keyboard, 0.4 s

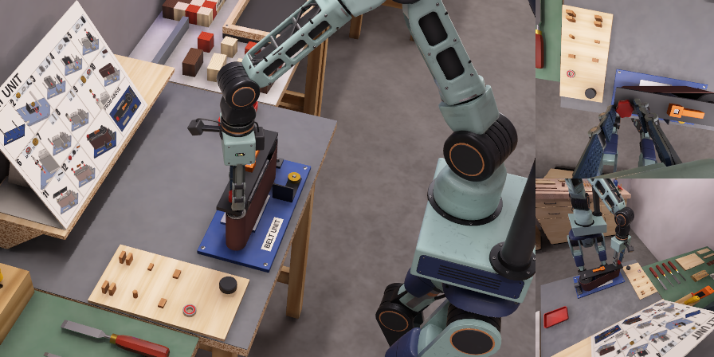R -22 1232 1190, 0 100 0, -13 0 99, 42. Base. Camera 1400, 2 71 71, 100 -3 0

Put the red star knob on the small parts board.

> r1 e5 z5
